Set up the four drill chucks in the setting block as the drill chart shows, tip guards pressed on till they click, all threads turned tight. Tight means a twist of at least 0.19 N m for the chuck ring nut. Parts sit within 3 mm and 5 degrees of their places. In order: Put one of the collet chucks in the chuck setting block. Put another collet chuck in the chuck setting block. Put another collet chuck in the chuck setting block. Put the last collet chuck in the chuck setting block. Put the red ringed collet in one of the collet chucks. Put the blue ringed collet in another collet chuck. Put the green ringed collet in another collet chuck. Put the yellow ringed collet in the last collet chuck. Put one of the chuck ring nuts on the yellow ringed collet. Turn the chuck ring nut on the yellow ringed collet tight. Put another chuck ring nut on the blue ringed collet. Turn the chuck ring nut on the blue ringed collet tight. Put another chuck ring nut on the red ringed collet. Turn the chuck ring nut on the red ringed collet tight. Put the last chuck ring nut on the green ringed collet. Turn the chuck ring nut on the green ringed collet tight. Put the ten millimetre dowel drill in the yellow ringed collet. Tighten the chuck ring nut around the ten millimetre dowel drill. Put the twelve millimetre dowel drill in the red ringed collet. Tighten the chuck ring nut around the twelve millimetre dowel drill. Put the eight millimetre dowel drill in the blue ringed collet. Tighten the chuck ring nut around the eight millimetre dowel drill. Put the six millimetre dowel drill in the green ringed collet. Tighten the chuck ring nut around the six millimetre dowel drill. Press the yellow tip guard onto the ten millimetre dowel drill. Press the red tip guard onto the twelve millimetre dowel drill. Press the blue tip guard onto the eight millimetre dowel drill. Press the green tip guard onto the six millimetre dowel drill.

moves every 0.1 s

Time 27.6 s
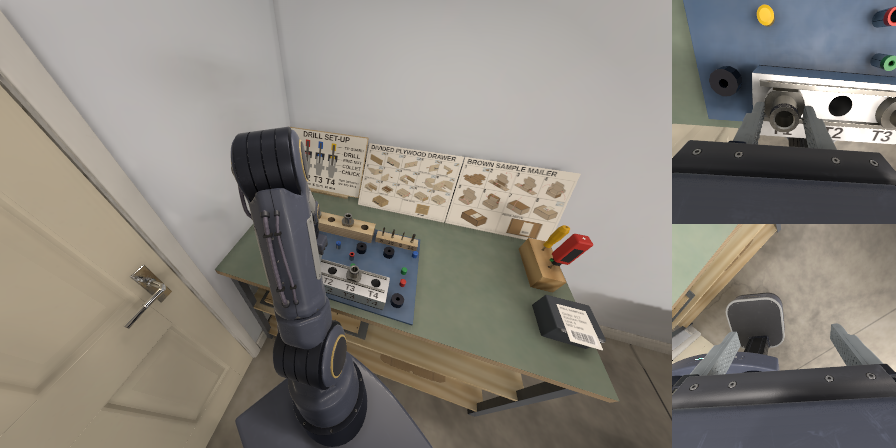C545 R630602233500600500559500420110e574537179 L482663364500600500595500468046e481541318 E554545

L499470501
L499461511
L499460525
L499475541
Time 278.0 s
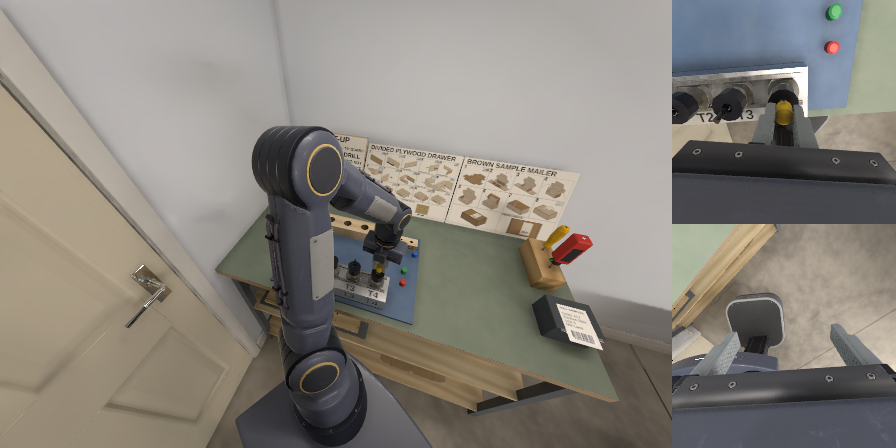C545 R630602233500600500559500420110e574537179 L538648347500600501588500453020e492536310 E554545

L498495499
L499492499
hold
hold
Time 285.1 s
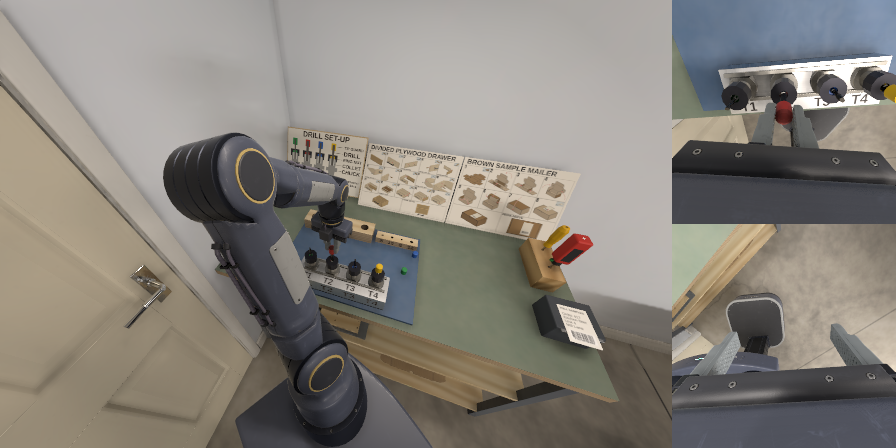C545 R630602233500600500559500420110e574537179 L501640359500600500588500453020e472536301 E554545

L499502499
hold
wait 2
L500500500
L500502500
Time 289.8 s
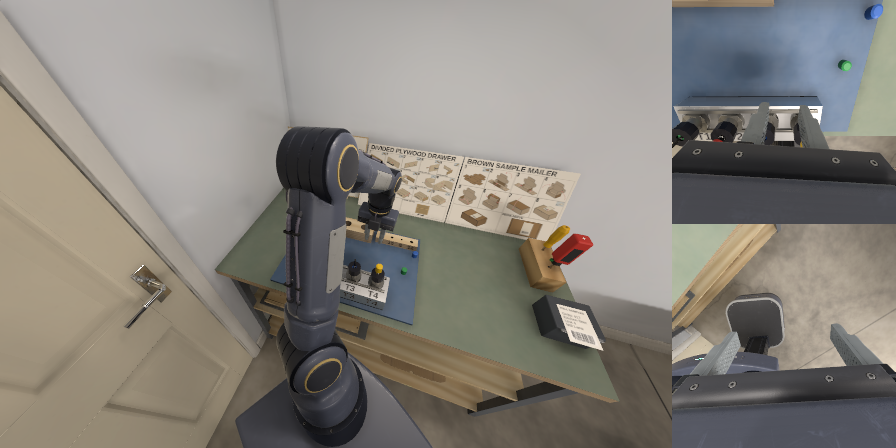C545 R630602233500600500559500420110e574537178 L535640370500600500592500460035e498539315 E554545

L548520515500497500500
L549520515500497500500
L548520515501497499500
L548520515501497499500
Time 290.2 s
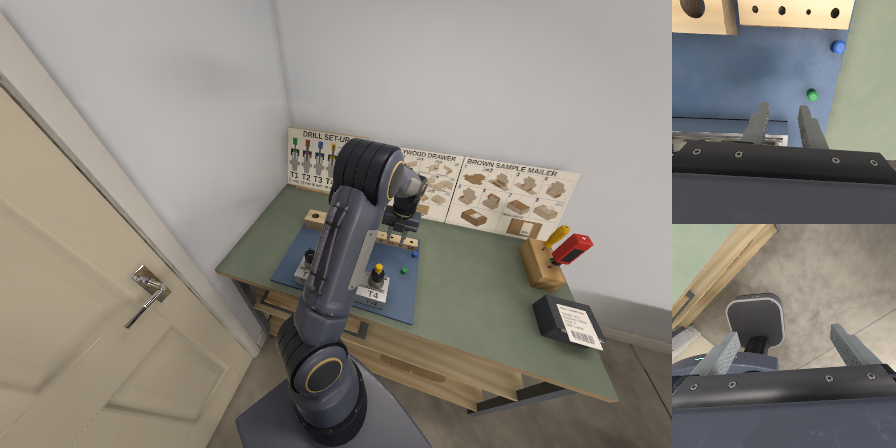C545 R630602233500600500559500420110e573537178 L558650377500600500593500464035e516547324 E554545

L548520515501497499500
L548521515500497499500
L546523515500497499500
L535529512
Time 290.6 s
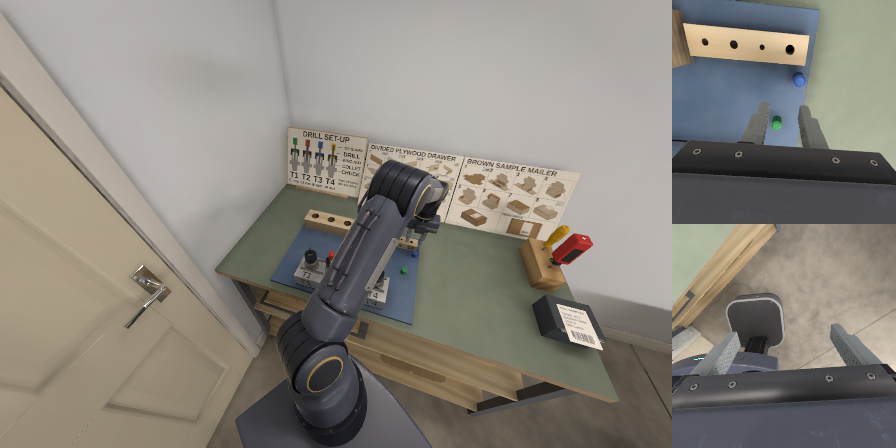C545 R629602233500600500559500420110e573536178 L577660383500600499595500468035e532561330 E554545

L525535508501498500500
L512531504
L503521501
L499512500
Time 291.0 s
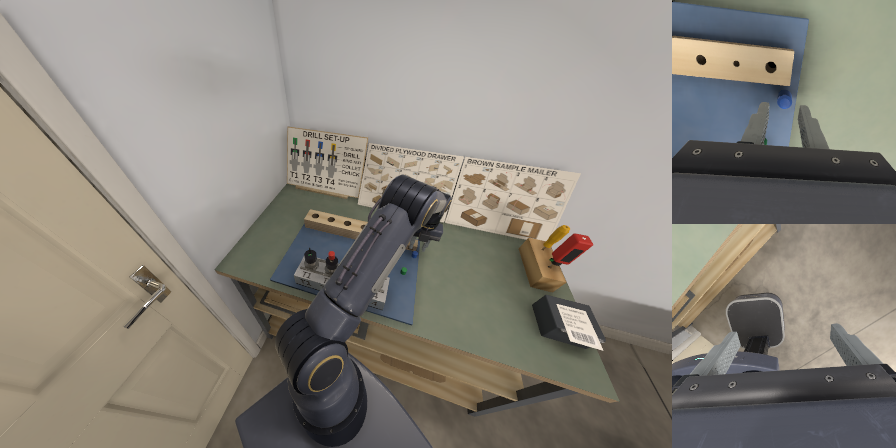C545 R629602233500600500559500420110e573536178 L582671385499600500595501470035e539571333 E554545

L499505500
L499502500
hold
hold
hold
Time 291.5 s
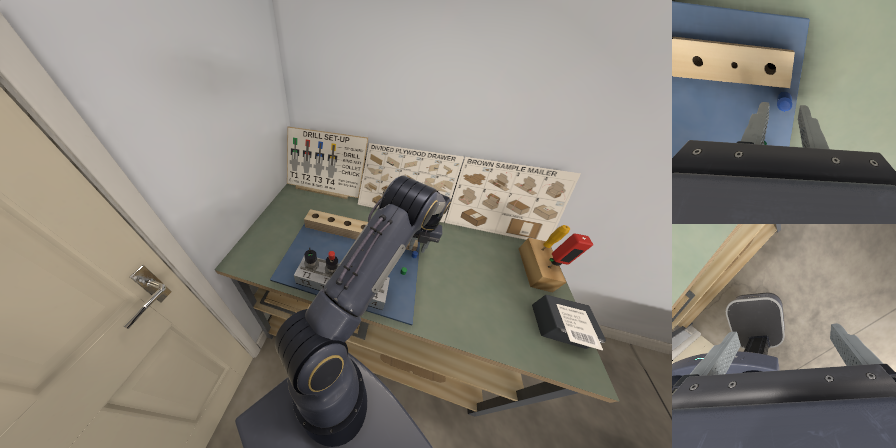C545 R629602233500600500559500420110e573536178 L582672385500600500595500470035e540572334 E554545

L500505499
L500511498
L499516498
L499517499500500499465
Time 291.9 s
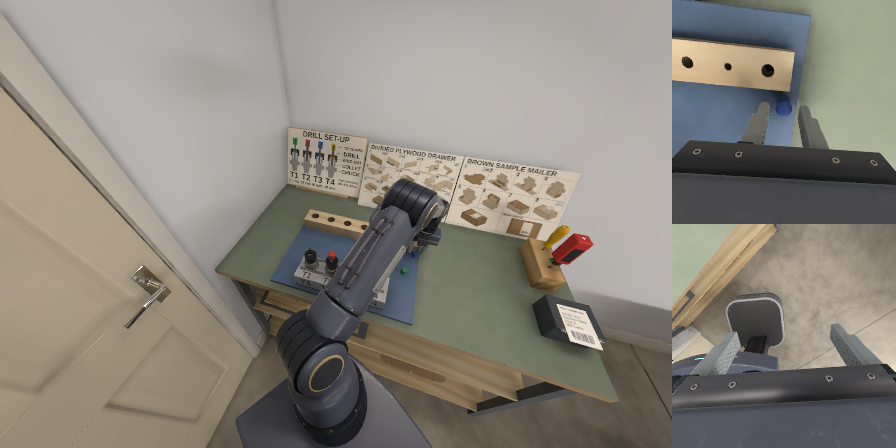C545 R629602233500600500559500420110e573536178 L583676384500600500595500470035e540574335 E554545

L499515499
L500508499
L500502499
hold
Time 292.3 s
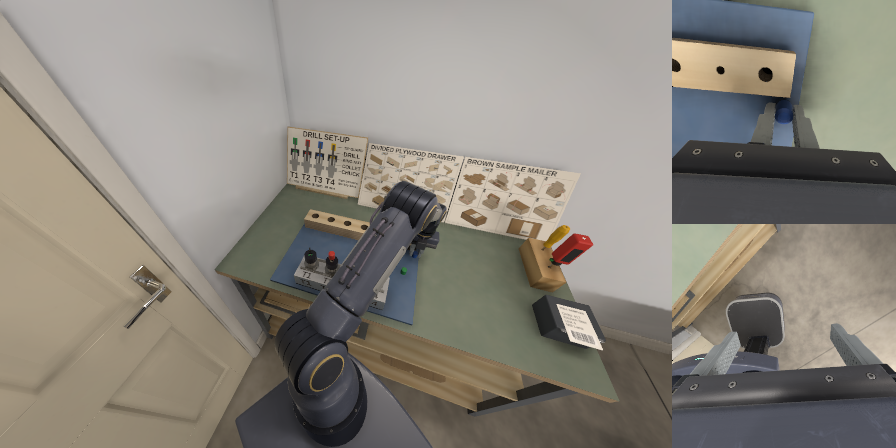C545 R629602233500600500559500420110e573536178 L583681384500600500595500470020e541576336 E554545

hold
hold
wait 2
L498484499
L494469497
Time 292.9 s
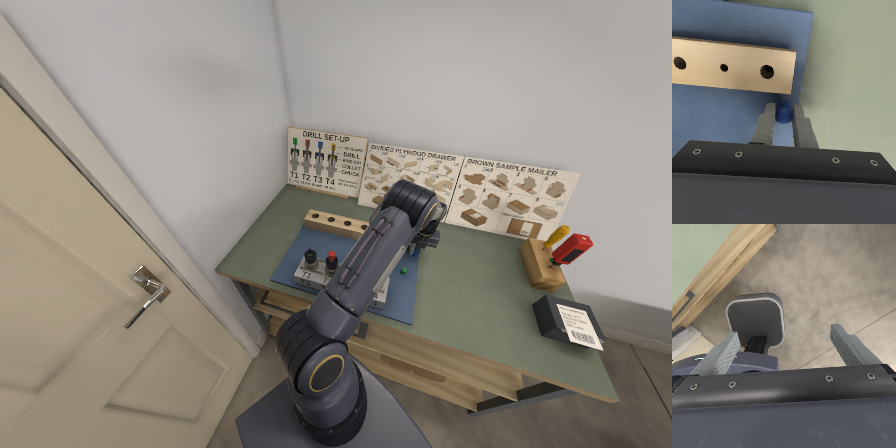C545 R629602233500600500559500420110e573537178 L582677384501600500595500470020e541575335 E554545

L483459492
L471459486
L461463480
L455469477
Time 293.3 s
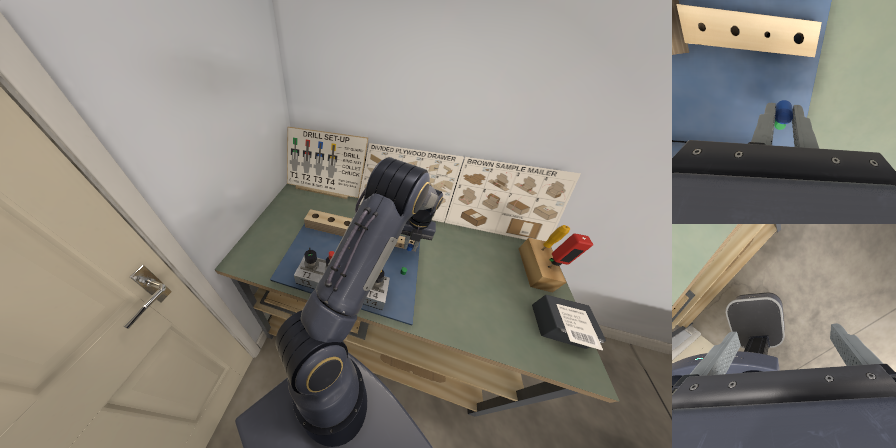C545 R629602233500600500559500420110e573536178 L570661378501600501595499470020e531559329 E554545

L453473476
L453473477
L453473476
L453473476
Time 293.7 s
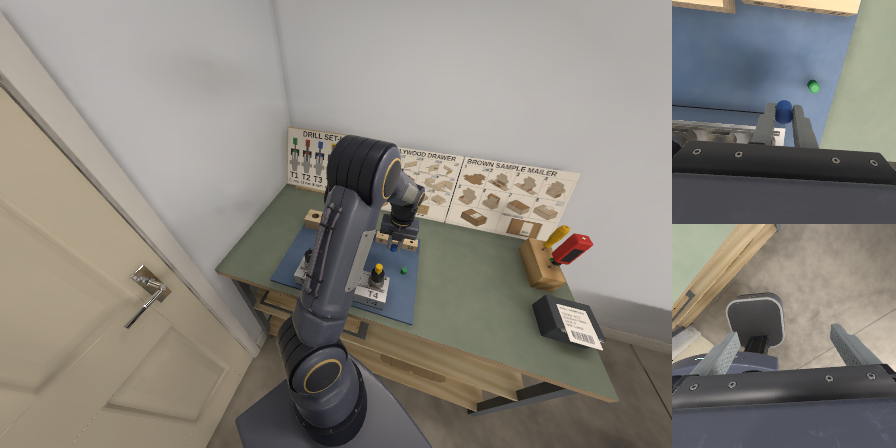C545 R629602233500600500559500420110e573537178 L551650368501600500595499470020e514545321 E554545

L453473476
L452473477
L453474477
L453474477
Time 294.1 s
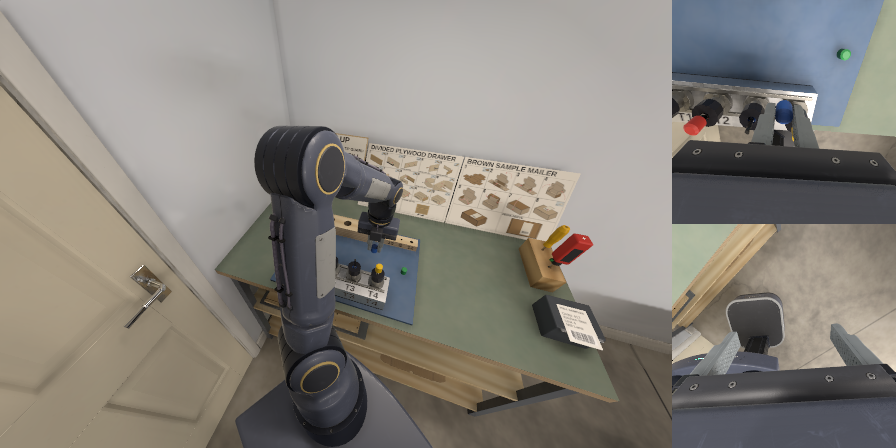C545 R630602233500600500559500420110e573537178 L532639359501600500595499470020e492537311 E554545

L455481477
L462492481
L476505488
L490513496
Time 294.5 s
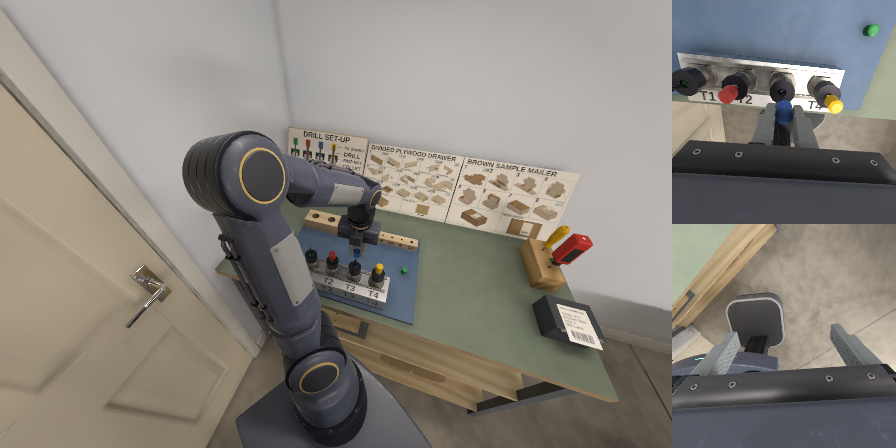C545 R630602233500600500559500420110e574537179 L519638352501600500595499470020e475536304 E554545

L497512499500500501500
L499507499
hold
hold
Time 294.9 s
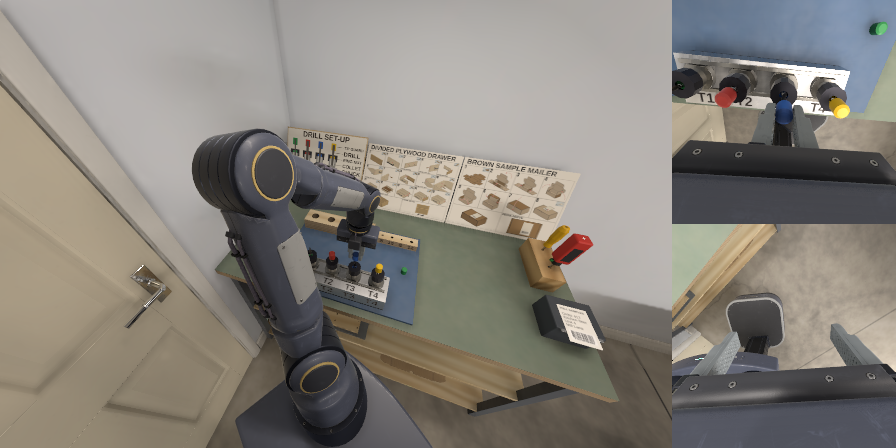C545 R630602233500600500559500420110e574537179 L519641352500600500595500470020e477536305 E554545

hold
L499501499
L499502499
L499504499
L499505500
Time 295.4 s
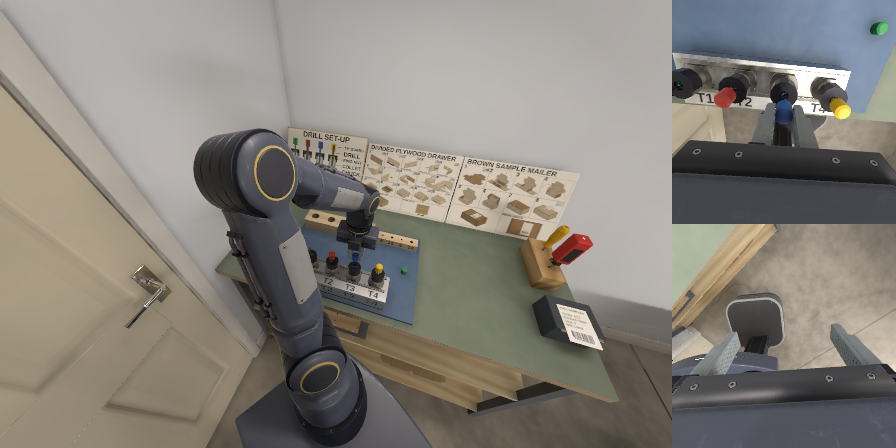C545 R630602233500600500559500420110e574537179 L519642352500600500595500470020e478536305 E554545

L499507500
L499508499
L500509499
L499509499
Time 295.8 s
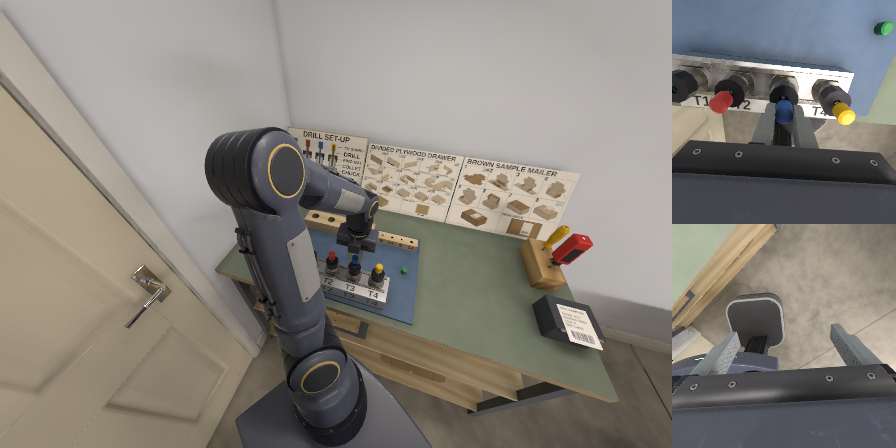C545 R630602233500600500559500420110e574537179 L519645352500600500595500470020e481536306 E554545

L499509499
L499508499
L499508499
L499510499
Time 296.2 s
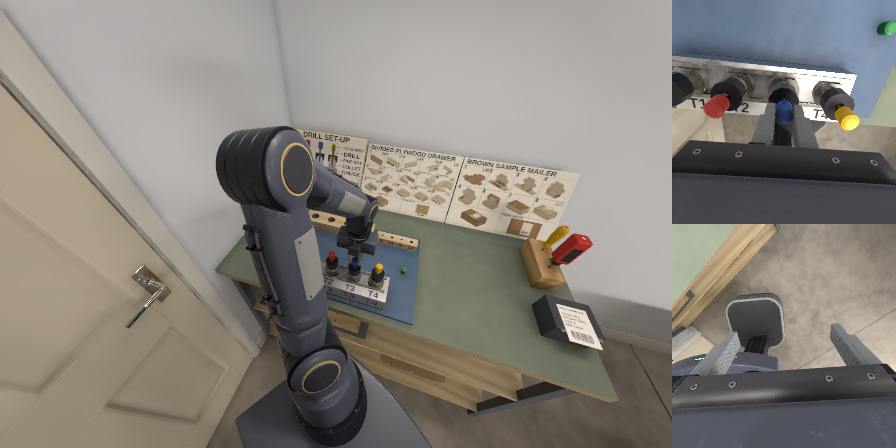C545 R630602233500600500559500420110e574537179 L519648353500600501595500470020e483536308 E554545

hold
L499509499
hold
hold
L498502499
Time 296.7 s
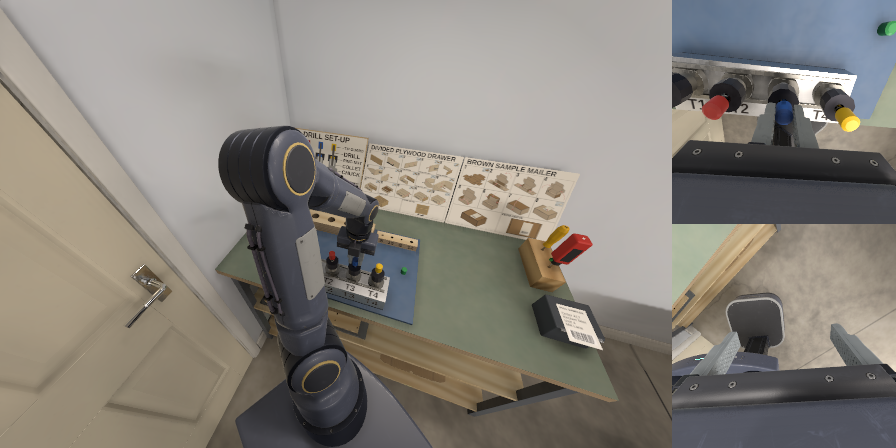C545 R630602233500600500559500420110e574537179 L519648353500600501595500470020e483536308 E554545

L498497499
L498494499
L499492499
L500494499
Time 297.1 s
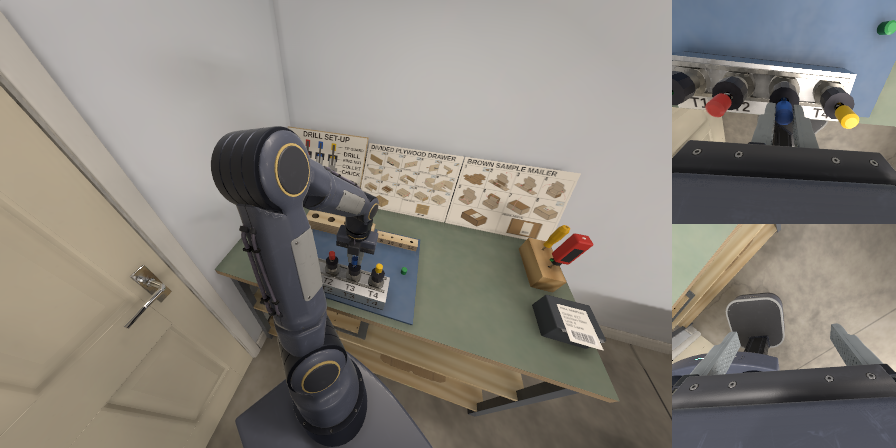C545 R630602233500600500559500420110e574537179 L519647352500600500595500470020e481536307 E554545

hold
hold
hold
L499504499
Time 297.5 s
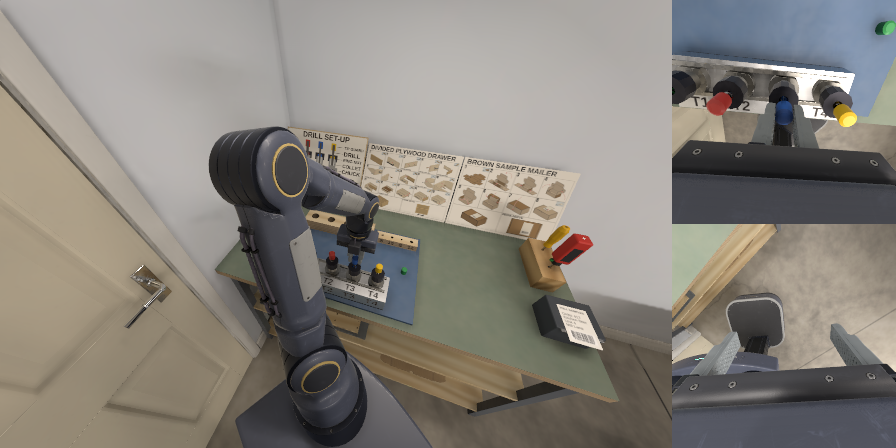C545 R630602233500600500559500420110e574537179 L519646352500600500595500470020e481536307 E554545

L499507499500500500515
L499506499
hold
hold
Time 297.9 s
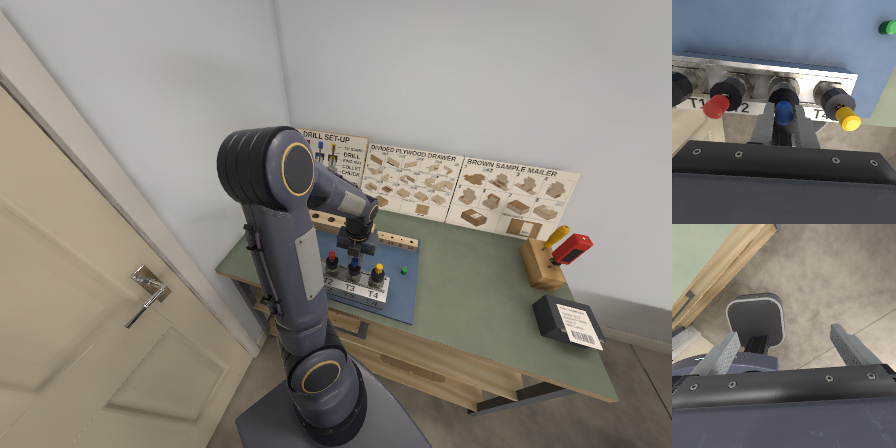C545 R630602233500600500559500420110e574537179 L519648352500600500595500470022e483536307 E554545

hold
hold
L499497499
L499484499
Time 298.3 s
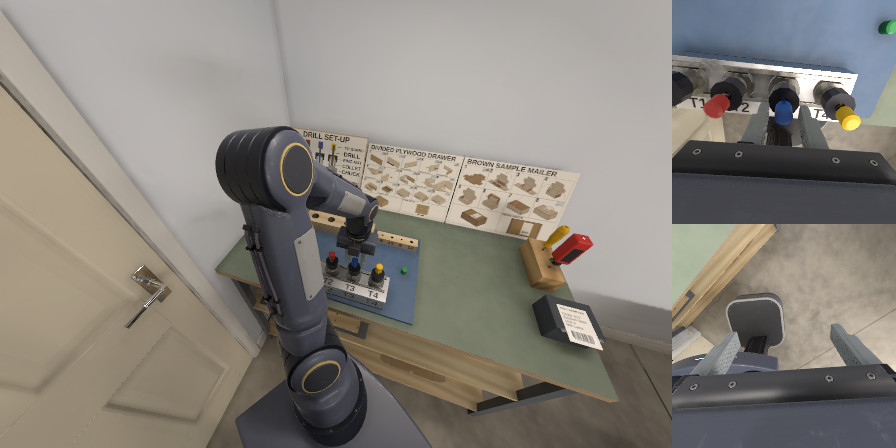C545 R630602233500600500559500420110e574537179 L519647352500600500595500470035e483536307 E554545

L501470500
L511461503
L523465506
L536488509
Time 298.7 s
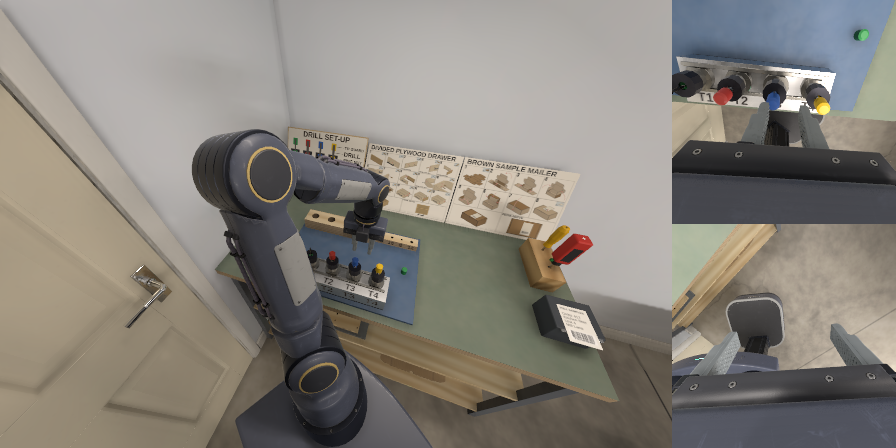C545 R630602233500600500559500420110e574537179 L524634354500600500595500470035e477536305 E554545

L544514511
L548529512e564505520
L547533512
L545532511
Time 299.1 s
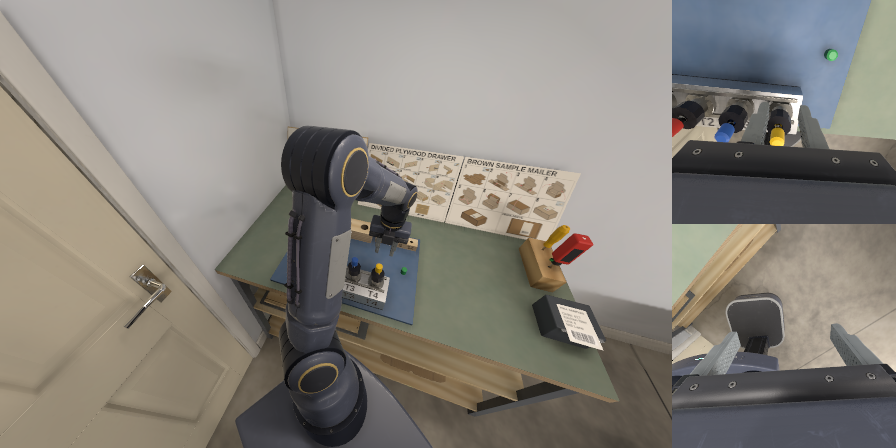C545 R630602233500600500559500420110e573537179 L542643359499600500595501470035e500538312 E554545

L545533512
L545534512
L543536511
L535540509
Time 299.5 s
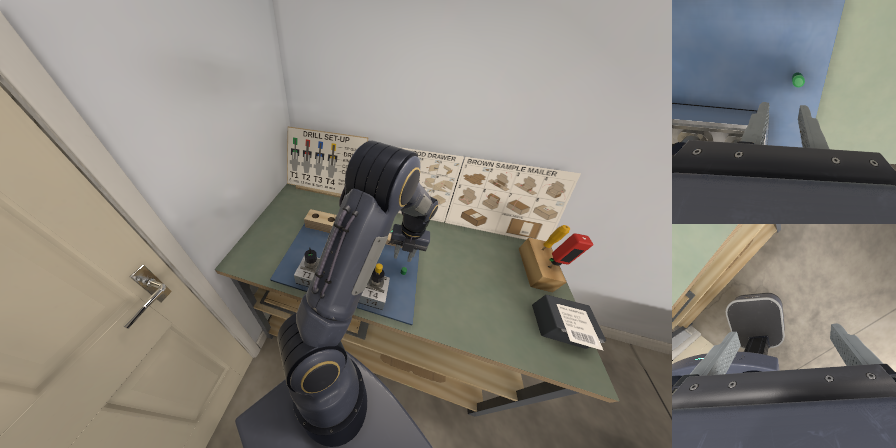C545 R630602233500600500559500420110e573536178 L563659364499600500595501470035e521547320 E554545

L524541507
L511534504
L504525501
L500513499
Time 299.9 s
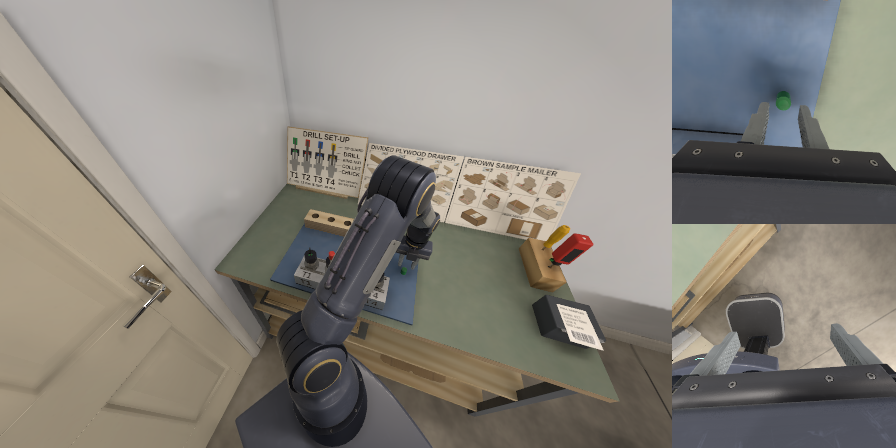C545 R629602233500600500559500420110e573536178 L568672365500600500595500470035e531556325 E554545

L499506499
hold
hold
hold
L499505500
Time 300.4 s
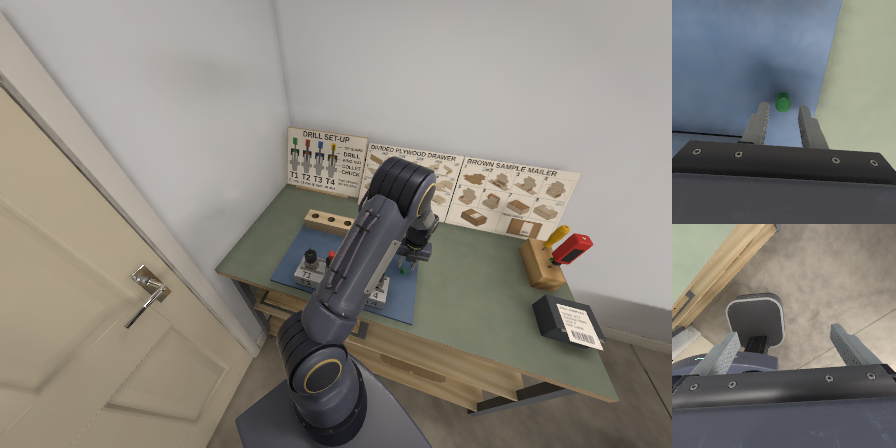C545 R629602233500600500559500420110e573536178 L568673365500600500595500470035e532557326 E554545

L498510500
L498515500
L499516499500500500465
L500513499
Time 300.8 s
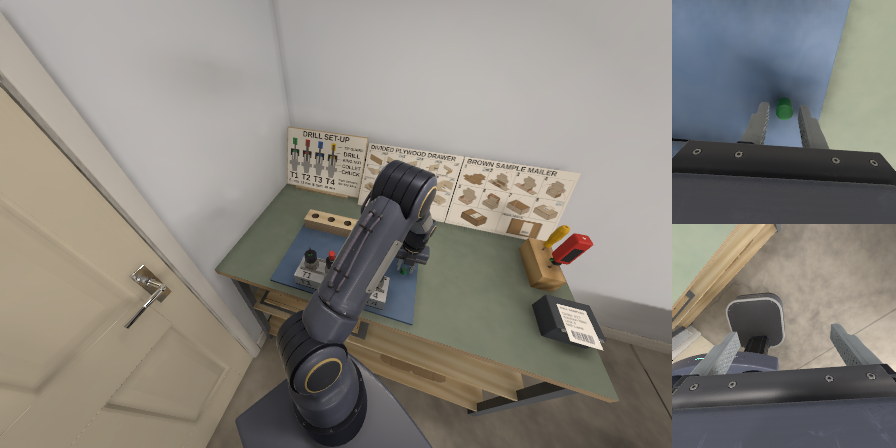C545 R629602233500600500559500420110e573537178 L567678365500600500595500470035e534560328 E554545

L500507499
hold
hold
hold
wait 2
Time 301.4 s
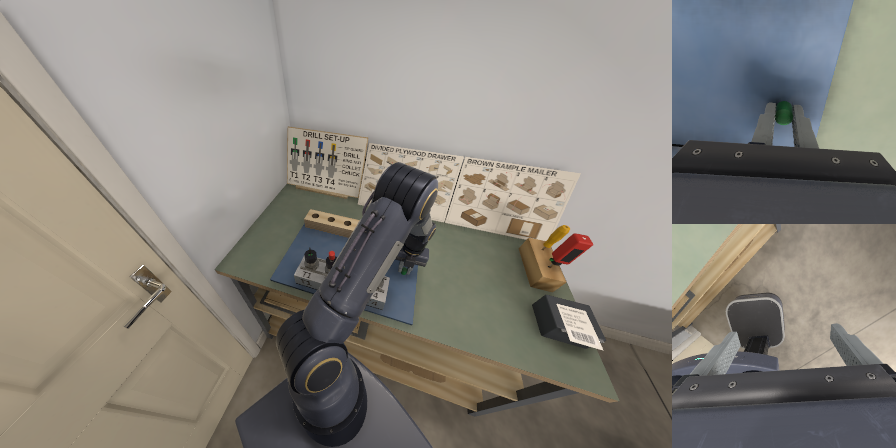C545 R629602233500600500559500420110e573536178 L568681365500600500595500470020e535561328 E554545

L498486499
L495471499
L488459500
L478454500
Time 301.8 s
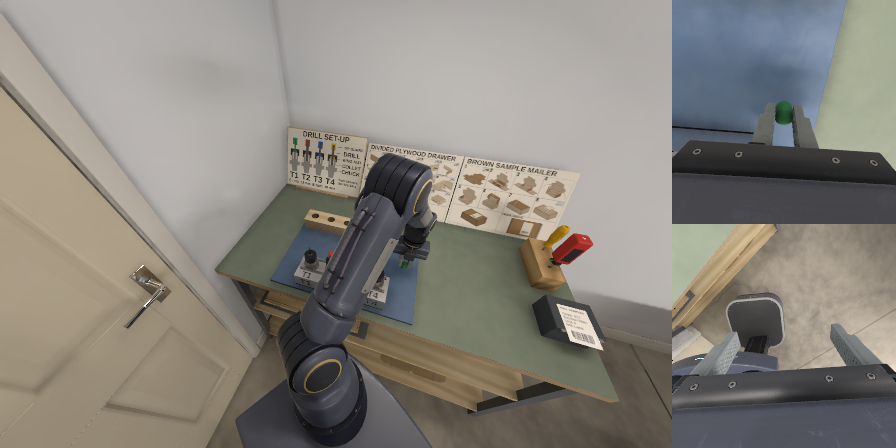C545 R629602233500600500559500420110e573536178 L564669365500600500595500470020e529555325 E554545

L466459500
L457467499
L451473499
L450477499
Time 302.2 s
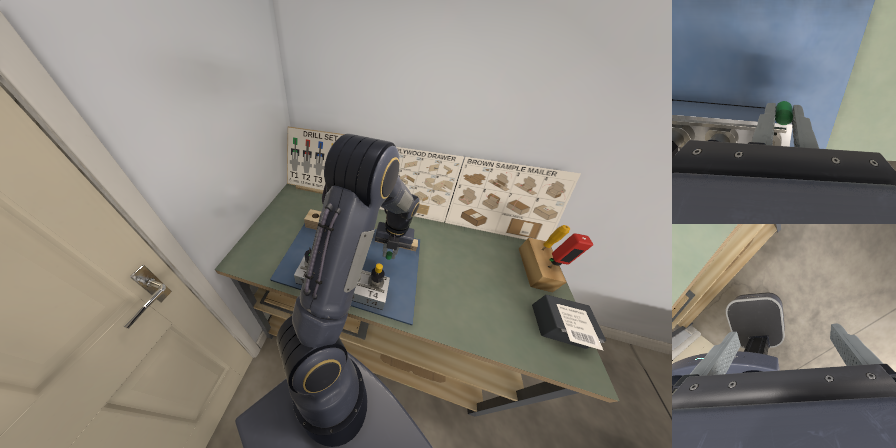C545 R629602233500600500559500420110e573537178 L549656365500600500595500470020e513544320 E554545

L449478499
L449479499
L448478500
L447478499
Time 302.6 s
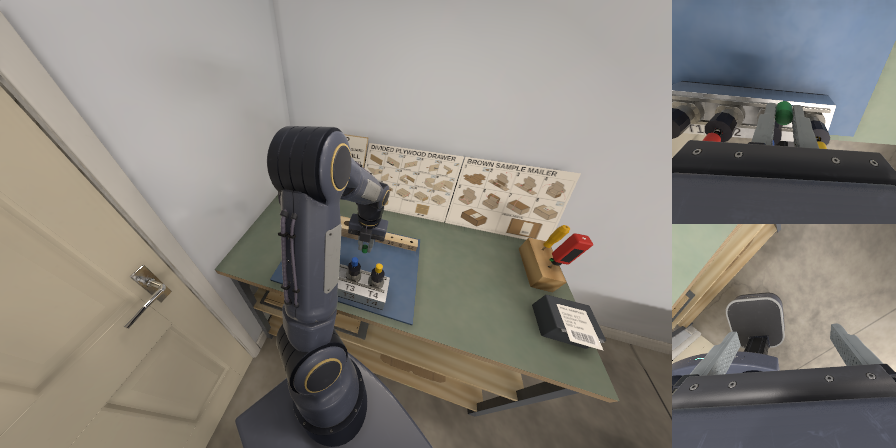C545 R630602233500600500559500420110e574537178 L525646365501600500595500470020e495538314 E554545

L450479499
L450479499
L449478499
L449479499
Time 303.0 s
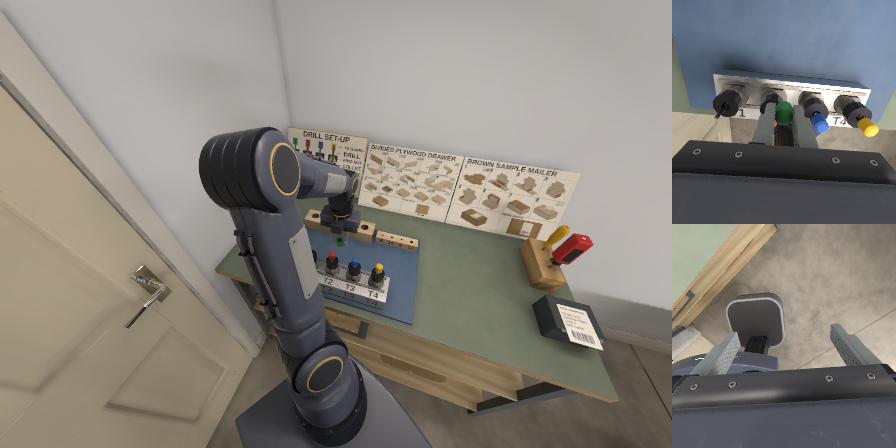C545 R630602233500600500559500420110e574537179 L504637365500600500595500470020e479536306 E554545

L449479499
L451482499
L456497499
L465513499
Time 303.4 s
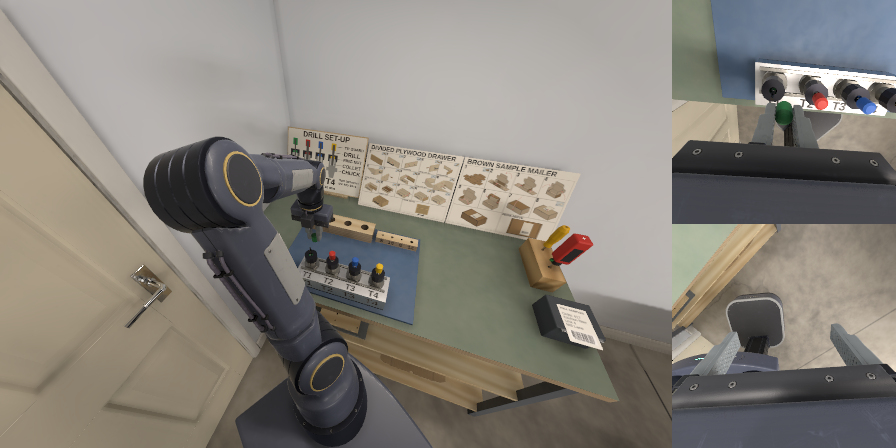C545 R630602233500600500559500420110e574537179 L485634365500600500595500470020e469536299 E554545

L481519499
L493518500
L499512499
L500505499
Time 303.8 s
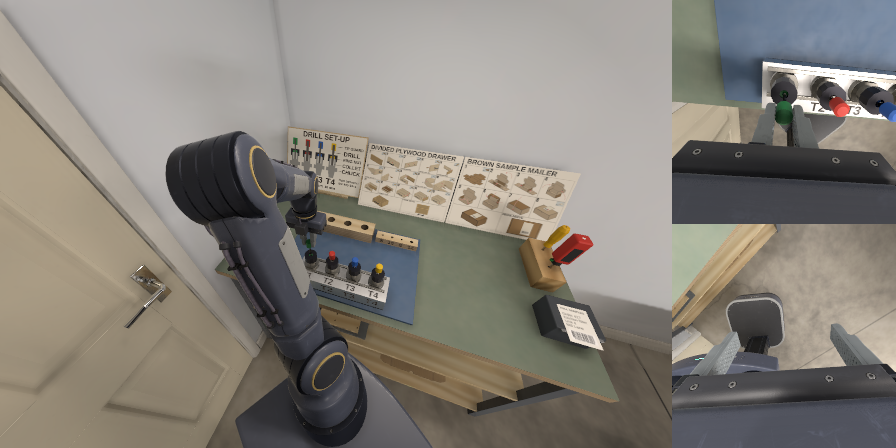C545 R630602233500600500559500420110e574537179 L482640365500600500595500470020e472536301 E554545

hold
L499500499
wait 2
L500501500
L500503500
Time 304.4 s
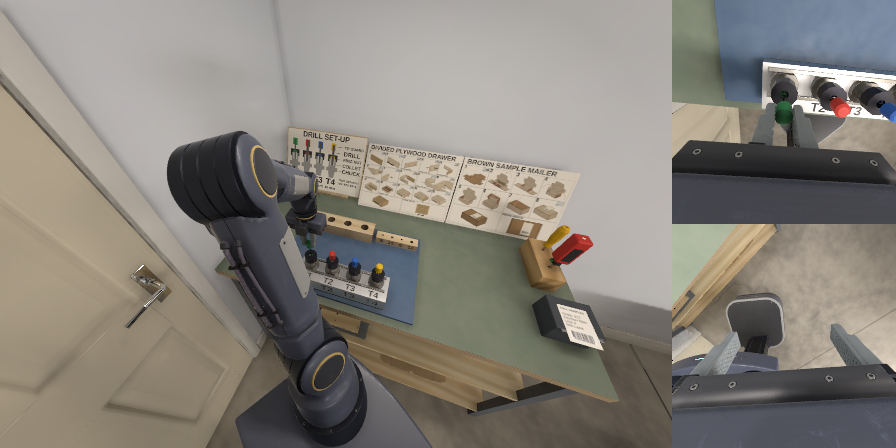C545 R630602233500600500559500420110e574537179 L482640365500600500595500470020e473536302 E554545

L500505500
L499506499
L499507499
L499508499
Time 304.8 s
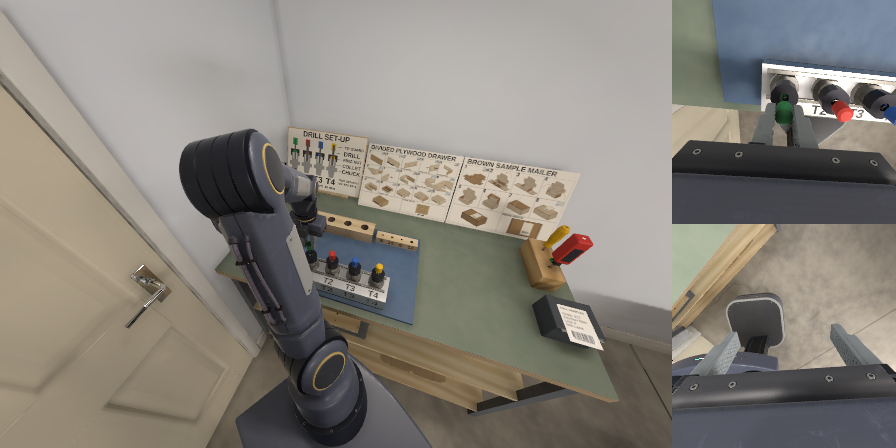C545 R630602233500600500559500420110e574537179 L482643365500600500595500470020e475536304 E554545

L500509499
L500510499
L499509499
L499508499
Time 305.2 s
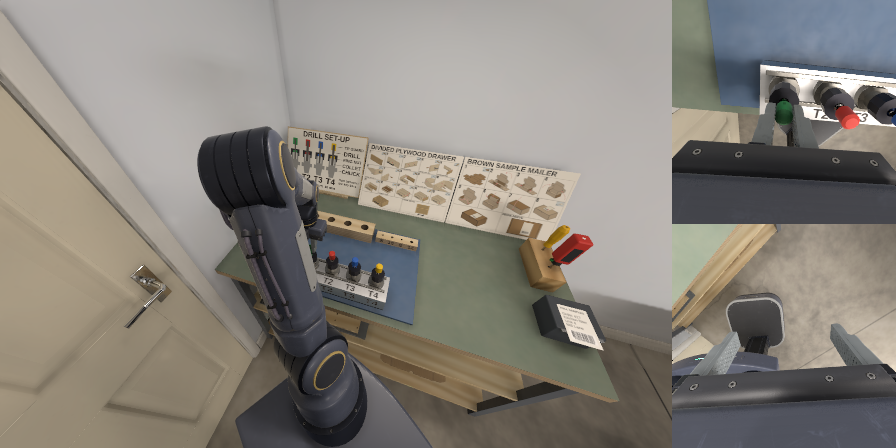C545 R630602233500600500559500420110e574537179 L482647365500600500595500470020e478536307 E554545

L499508499
L500510499
L500510499
hold
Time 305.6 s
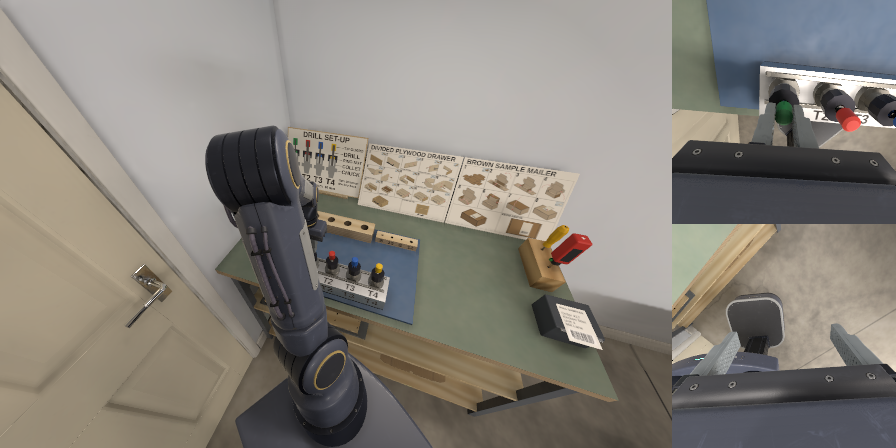C545 R630602233500600500559500420110e574537179 L482648366500600501595500470020e479537308 E554545

L499509498
hold
L499508498
L499503498
L499498498
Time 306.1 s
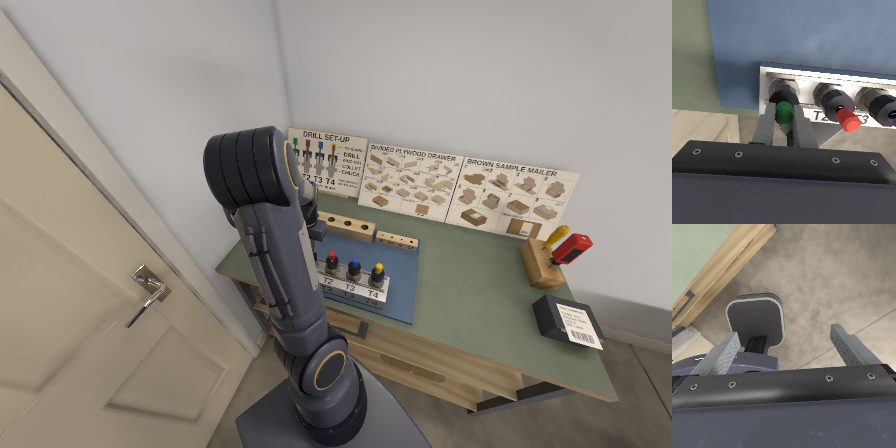C545 R630602233500600500559500420110e574537179 L482648366500600501595500470020e479537308 E554545

L499495498
L499492498
hold
hold
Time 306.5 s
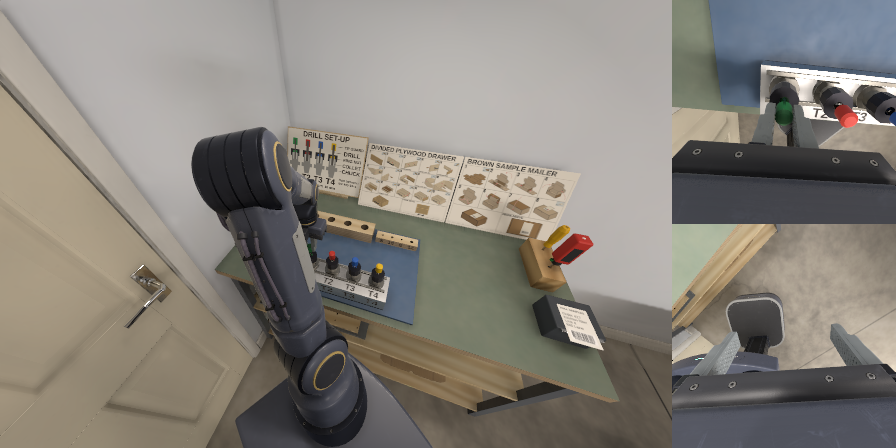C545 R630602233500600500559500420110e574537179 L482646365500600500595500470020e477536305 E554545

hold
L500503499
L499507499500500500515
L499506499
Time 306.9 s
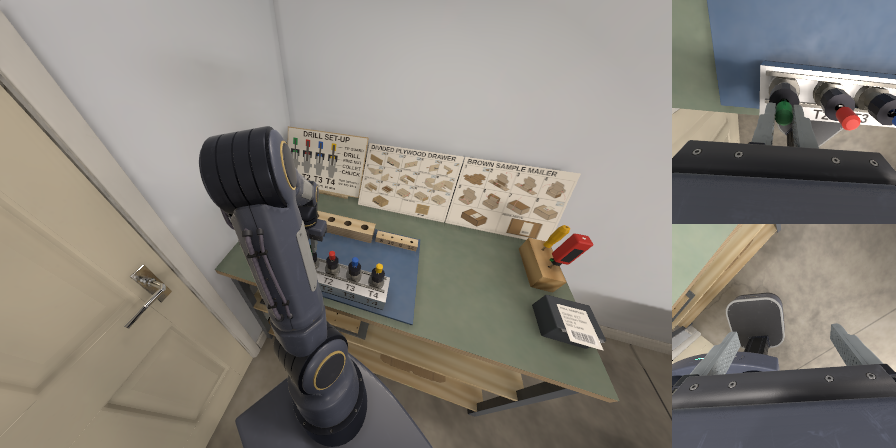C545 R630602233500600500559500420110e574537179 L482648365500600500595500470020e478536307 E554545

hold
hold
L499497499
L500486499
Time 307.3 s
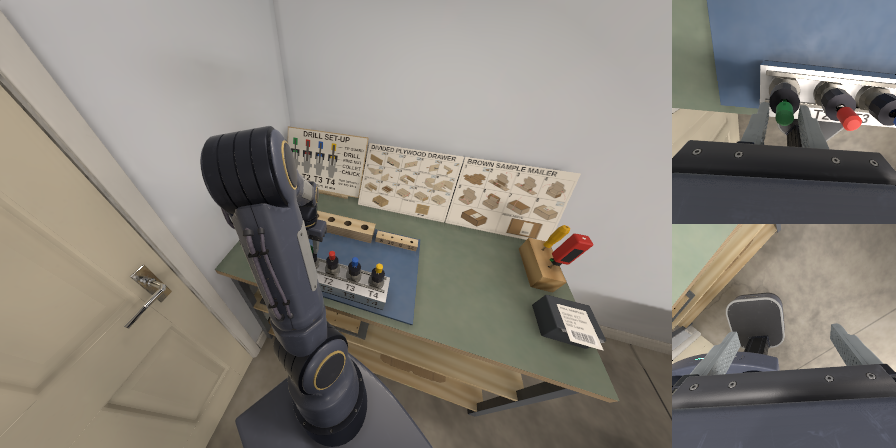C545 R630602233500600500559500420110e574537179 L482648365500600500595500470035e478536307 E554545

L501473499
L503461497
L507453495500500500540
L515454490500500500540
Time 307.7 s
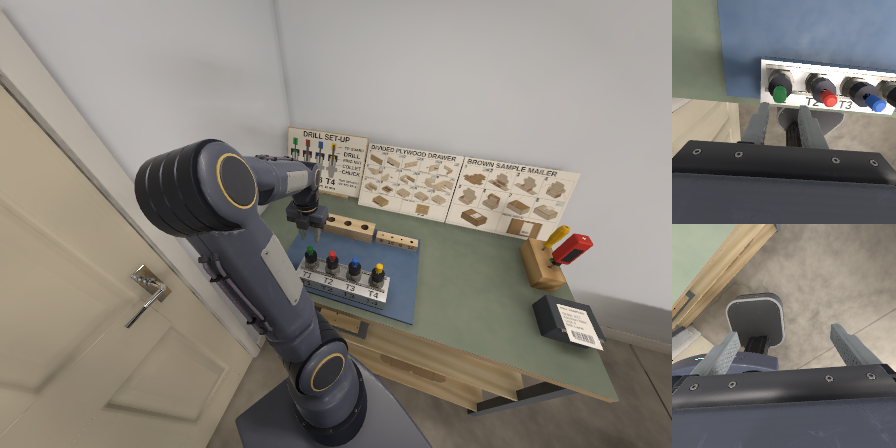C545 R630602233500600500559500420110e574537179 L484633364500600501595500470035e467536297 E554545

L522457487500500500540
L525463485499500500540
L525467485499500500540
L520476489499500500540
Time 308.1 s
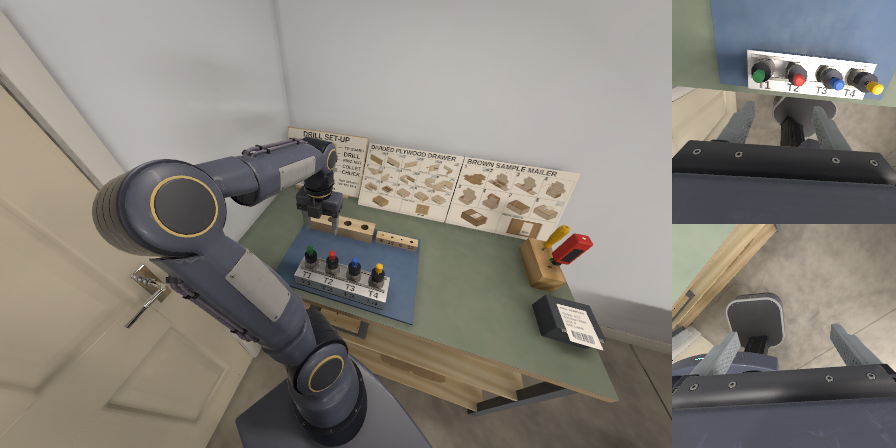C545 R630602233500600500559500420110e574537179 L493617359500600500595500470069e459539291 E554545

L513485493500500500540
L508491495500500500527
L503495497
hold
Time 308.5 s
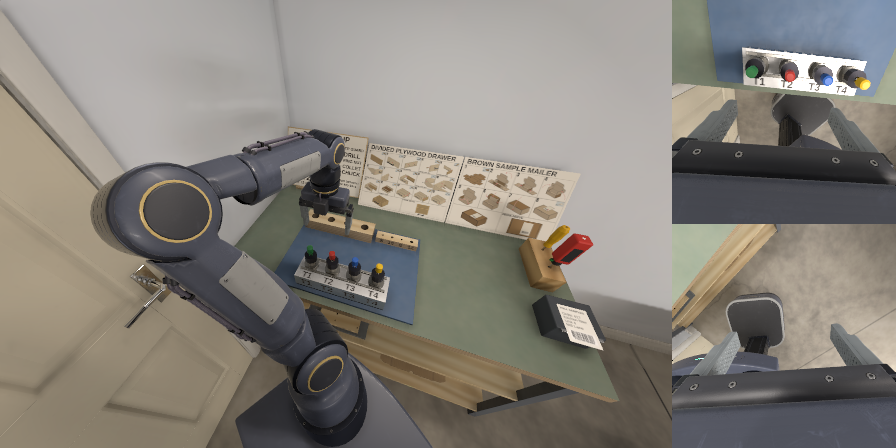C545 R630602233500600500559500420110e574537179 L497612357500600500595501470110e458539291 E554545

hold
L500500499
hold
hold
